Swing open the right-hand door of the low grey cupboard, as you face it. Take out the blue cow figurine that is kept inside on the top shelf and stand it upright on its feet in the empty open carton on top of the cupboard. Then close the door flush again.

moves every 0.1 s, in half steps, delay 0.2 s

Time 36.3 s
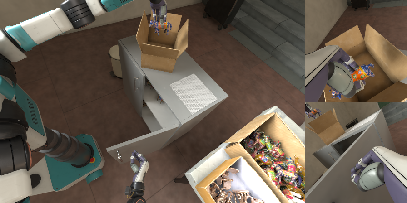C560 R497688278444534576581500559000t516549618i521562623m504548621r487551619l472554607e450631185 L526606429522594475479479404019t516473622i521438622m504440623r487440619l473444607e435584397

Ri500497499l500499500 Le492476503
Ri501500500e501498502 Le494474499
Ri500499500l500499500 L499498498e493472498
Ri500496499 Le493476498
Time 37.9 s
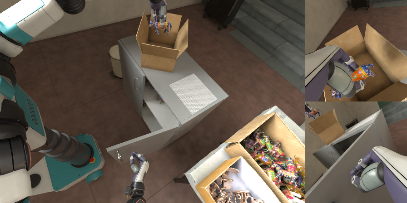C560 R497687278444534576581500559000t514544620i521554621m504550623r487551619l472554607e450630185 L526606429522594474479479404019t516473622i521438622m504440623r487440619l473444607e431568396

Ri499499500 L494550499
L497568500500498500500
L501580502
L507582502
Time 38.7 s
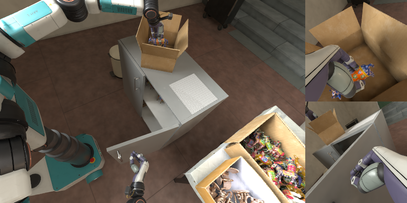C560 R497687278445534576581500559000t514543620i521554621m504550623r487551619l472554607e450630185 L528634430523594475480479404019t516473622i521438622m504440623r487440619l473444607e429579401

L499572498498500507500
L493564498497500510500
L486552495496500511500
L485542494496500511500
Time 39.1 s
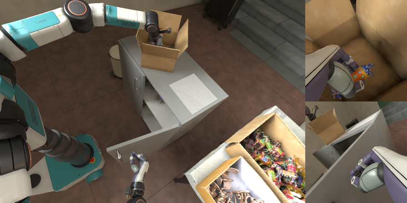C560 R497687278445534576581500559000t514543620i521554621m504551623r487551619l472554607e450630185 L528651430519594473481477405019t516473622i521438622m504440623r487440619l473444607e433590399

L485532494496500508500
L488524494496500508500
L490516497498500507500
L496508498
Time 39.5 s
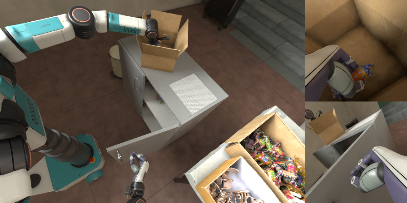C560 R497687278444534576581500559000t514543620i521554621m504551623r487551619l472554607e450630185 L525660429512595470483472405019t516473622i521438622m504440623r487440619l473444607e435596397

L497502500
hold
hold
hold
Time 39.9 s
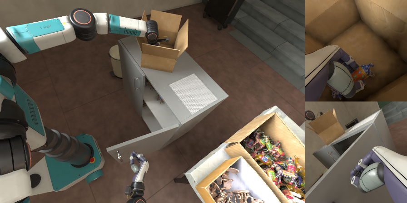C560 R497687278444534576581500559000t514543620i521554621m504551623r487551619l472554607e450630185 L524662429510595469483471406019t516473622i521438622m504440623r487440619l473444607e436597396

hold
L500502500
L500508500
L499510498
L497508500
L498508501
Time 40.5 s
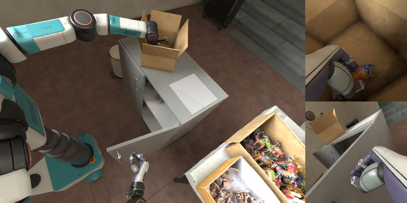C560 R497687278445534576581500559000t514543620i521554621m504551623r487551619l472554607e450630185 L524664429510595470483471406019t516473622i521438622m504440623r487440619l473444607e436598396

L498512501
L500498500
hold
hold
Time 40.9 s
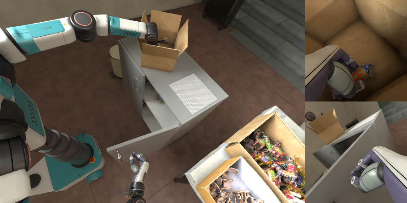C560 R497687277445534576581500559000t514543620i521554621m504551623r487551619l472554607e450630185 L524664428510595470483472406019t516473622i521438622m504440623r487441619l473444607e436599396

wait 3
L498500501t501485495i499508498m500504498r500501500
Lt500497500i500501500m500501500r500501500
Lt500501500i500499500m500499500r500499500
Ll500499500
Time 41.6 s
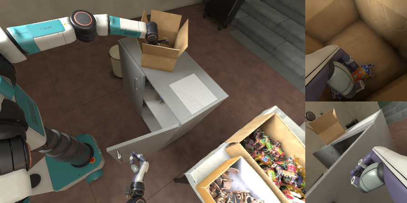C560 R497687278445534576581500559000t514543620i521554621m504551623r487551619l472554607e450630185 L524664429510595470483471406019t516473622i521438622m504440623r487440619l473444607e436599396

Lt500500499i500499500m500499500r500498500l500498500
Lt500500499i500499500m500499500r500498500l500497500
Lt500503500i500496500m500496500r500496500l500495500
Lt500506500i500491500m500489500r500490500l500493500
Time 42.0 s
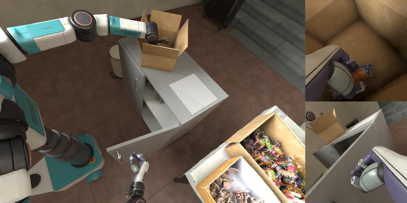C560 R497687278444534576581500559000t514543620i521554621m504551623r487551619l472554607e450630185 L524664429510595470483471406023t516475622i521437623m504439623r487439619l473443607e436599396

Lt499508500i500488500m500486500r500487500l500485500
Lt499509500i500487500m500486500r500486500l499485500
Lt499505500m500491500r500489500l500486499
Ll500491499
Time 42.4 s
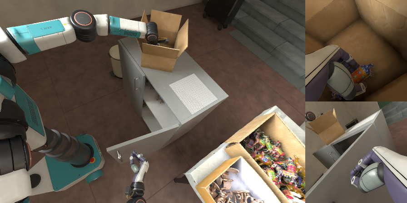C560 R497687278445534576581500559000t514543620i521554621m504551623r487551619l472554607e450630185 L524664429510595470483471406036t516480622i521429623m504429623r487430619l473435608e436599396

Ll500493499
hold
hold
hold
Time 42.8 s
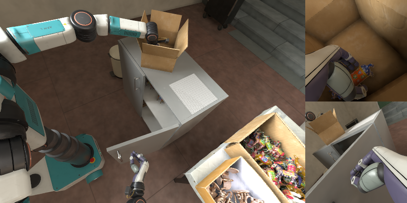C560 R497687278444534576581500559000t514543620i521554621m504551623r487551619l472554607e450630185 L524664429510595470483471406050t515485622i521420623m504420623r487420619l472419607e436599396

L500490500
L500480500
R496498505 L501464502
R492500513500502500500 L504448502500500497500
R489500526500504500500 L511432504503500490500
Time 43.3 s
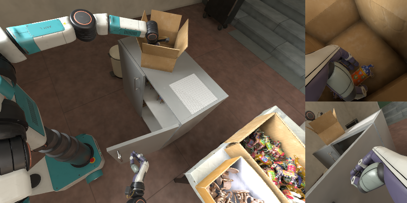C560 R497687278444534576581500559000t514543620i521554621m504551623r487551619l472554607e450630185 L524662429510595470483471406050t515485622i521420623m504420623r487419619l472418606e436598396

R484500539500506500500 L514420505506500485500
R476498555499512498500 L511408502508500484500
R470498570497518500500 L504402499506500485500e474442519
R467500587497526500500 L495400496e476440511
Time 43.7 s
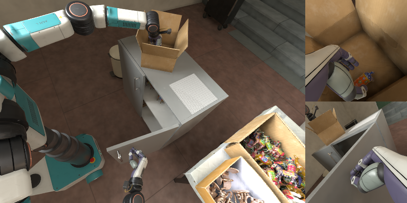C560 R495688284446534577582500557000t514543620i521554621m504551623r487551619l472554607e450632186 L527648430516595472482475405050t515485622i521420623m504420623r487419619l472418606e434590399

R472500593496534498500 L487400492e482444503
R479498596496536498500 L482400489
R488496601496538498500 L478400487498502501500
R496498602496538498500 L467414482498508501500
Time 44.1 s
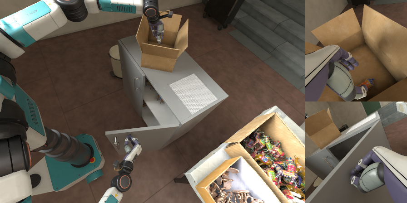C560 R489688302462536585592500540000t514543620i521554621m504550623r487551619l472554607e446639188 L526626429523594475480479404050t515485622i521420623m504420623r487419619l472418606e428578402

R505500604494538499500e507584580 L457426479500512500500
R512500603494538499500e503590598 L447444475500520500500
R521500602494538499500 L443462473498524501500
R530500597493538500500 L454478482498520501500e447484527
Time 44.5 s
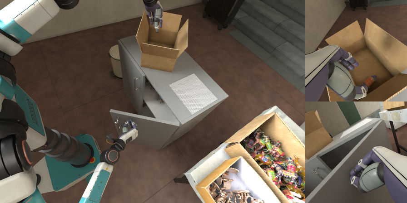C560 R489688325489539591599500512000t514543620i521554621m504550623r487551619l472554607e447655202 L519607425521594474475479405050t515485622i521420623m504420623r487419619l472418606e421568405

R536498595493538500500 L472488489500514500500e466488515
R545498591496536501500 L488494491500508500500
R552500586496536501500e485540644
R552500576496534501500e502520630 L500500500
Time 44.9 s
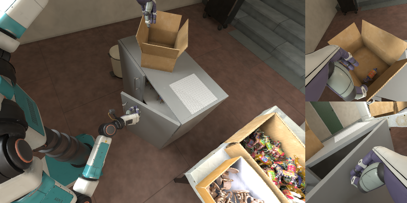C560 R497688347515543589599500483000t514543620i521554621m504551623r487551619l472554607e443674230 L509601421517594471462479410050t515485622i521420623m504420623r487419619l472418606e409564411

R548498564497530502500e523502608
R540496547498524501500e522494583
R532496533497518500500e511494564
R526500525497514500500e505494551
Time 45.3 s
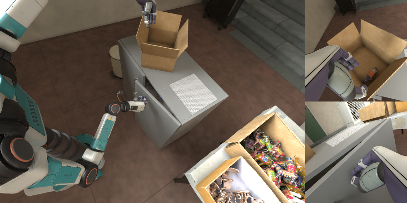C560 R509688364536545581591501459000t514543620i521554621m504551623r487551619l472554607e444679258 L509601421517594471461479410050t515485622i521420623m504420623r487419619l472418606e409564411

R522500519498510501500e506494538 L501500502
R518500514498508501500 L500500500
R513498510500506500500
R508500507500504500500
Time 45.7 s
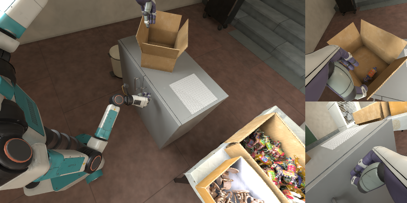C560 R515688370545547576586500449000t514543620i521554621m504551623r487551619l472554607e445678270 L509601420517594470461479410050t515485622i521420623m504420623r487419619l472418606e409564411

hold
hold
hold
R494492492t499498500i500504501m499503500r500504501l499503501
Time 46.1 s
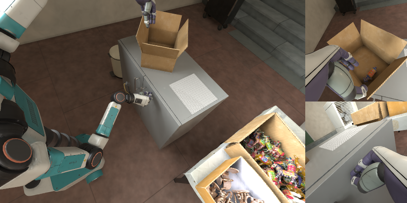C560 R517688371548547574584500446000t514542621i521552620m504550623r487551619l472554607e446677273 L509601420517594471461479410050t515485622i521420623m504420623r487419619l472418606e409564411

R482486479t499484502i501517503m499515502r499516502l498514501e497504475
R465476456t498467503i500529503m499530502r499532501l499531499e507504450
R449468438t500464501i500532501m500531500r500533499l500529498e500506433
R446464431m501520499r501522498l502522496e484510432
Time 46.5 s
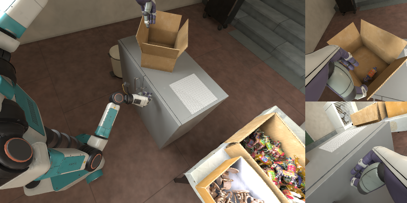C560 R514685368548547574584500446010t513535622i521562623m503559624r487560621l470561608e445677271 L509601420517594470461479410050t515485622i521420623m504420623r487419619l472418606e409564411

R448464434t501488498m501514498r501511498l502511497e476508438
R460472450t501497499r501505499l501506498e481504454
R476480468
R488492484t501500500
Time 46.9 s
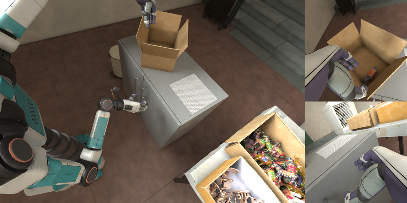C560 R503678354547547574584500446068t513505622i521589623m504587623r487589620l472589604e443679257 L509601420517594470461479410050t515485622i521420623m504420623r487419619l472418606e409564411

hold
Rt501500500
hold
hold
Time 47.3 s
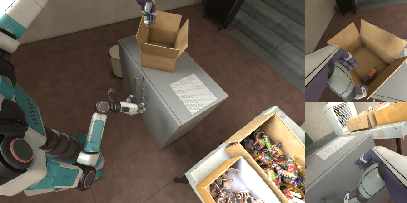C560 R501676351548547574584500446070t514505622i521589623m504590623r488591619l472591604e441679253 L509601420517594471461479410050t515485622i521420623m504420623r487419619l472418606e409564411

hold
R500498500
hold
hold
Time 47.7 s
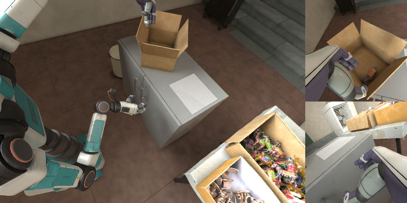C560 R501676351548547574584500446070t515505622i521589623m504590623r488591619l472591604e441679253 L509601420517594471461479410050t515485622i521420623m504420623r487419619l472418606e409564411

hold
hold
hold
hold
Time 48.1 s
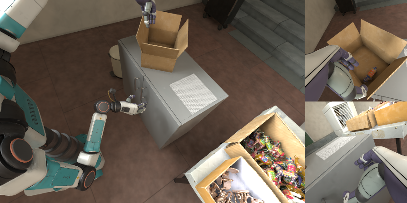C560 R501676351548547574584500446070t515505622i521589623m504590623r488591619l472591604e441679253 L509601420517594471461479410050t515485622i521420623m504420623r487419619l472418606e409564411

done
